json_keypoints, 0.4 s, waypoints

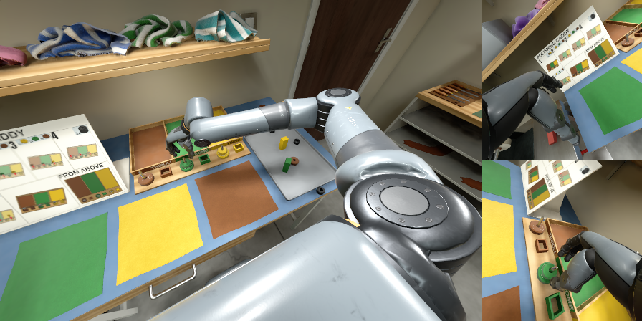R 579 -9 921, 0 1 -100, 68 73 0, 47, tips 17 16 123, 26 79 125, 6 79 125, -13 40 65. L 321 567 1105, 1 0 -100, -100 1 -1, 96, tips 17 13 122, 29 -106 123, 6 -107 125, -18 -107 121. Base. Head -26 52. Camera 118 -32 1391, 56 -27 -78, -44 -90 0
{"right": {"points": [579.6, -10.1, 1040.7, 556.3, -33.6, 920.6, 602.0, 15.0, 920.8], "thumb": [16.9, 15.6, 123.5], "index": [26.5, 79.0, 124.8], "middle": [5.6, 78.9, 124.8], "ring": [-13.1, 39.9, 65.3]}, "left": {"points": [319.9, 567.2, 1225.4, 262.6, 567.3, 1105.1, 378.6, 566.2, 1105.7], "thumb": [16.9, 12.7, 121.9], "index": [29.1, -106.0, 123.5], "middle": [5.6, -107.0, 124.6], "ring": [-18.0, -107.0, 121.0]}, "base": [0.0, 0.0, 0.000], "head": [-0.452, 0.902]}

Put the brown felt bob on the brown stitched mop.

{"right": {"points": [546.6, -110.8, 1054.4, 522.1, -134.8, 934.2, 571.1, -85.5, 934.5], "thumb": [16.8, 13.5, 123.5], "index": [26.5, 80.6, 124.8], "middle": [5.6, 80.4, 124.8], "ring": [-13.1, 40.0, 66.8]}, "left": {"points": [319.8, 566.9, 1225.7, 262.5, 567.0, 1105.3, 378.5, 565.9, 1106.0]}, "head": [-0.449, 0.901]}
